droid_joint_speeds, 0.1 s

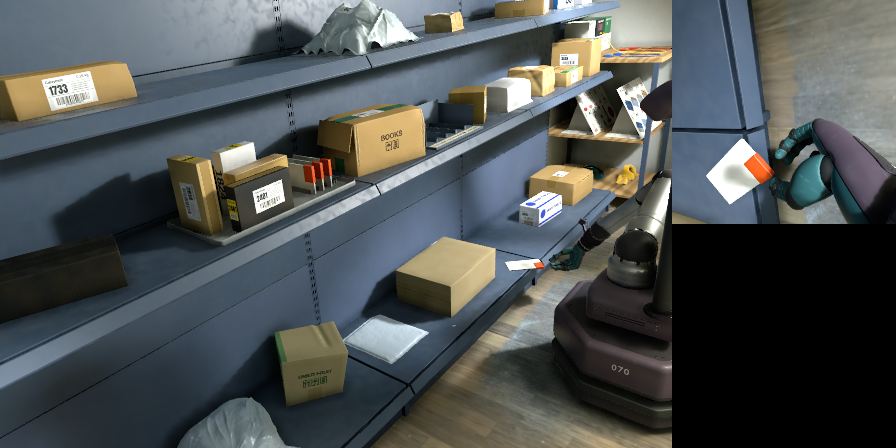R joints 89 72 39 89 0 26 57, 445 -360 156, 75 57 -32, -5 -44 -90, 24, tips 15 27 124, 24 66 125, 6 66 125, -10 40 66, -22 39 60. Torso joints 55. Base. Camera -312 1646 1258, 66 -65 -39, -73 -68 -10

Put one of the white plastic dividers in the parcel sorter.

[0.24, 0.36, 0.16, -0.02, 0.34, 0.02, 0.14, 0.75, 0.000, 0.000, 0.000, 0.000, 0.000, 0.000, 0.000, 0.000, 0.000, 0.000, 0.000, 0.000, 0.000, 0.000, 0.000, 0.000, 0.000, 0.000, 0.00]
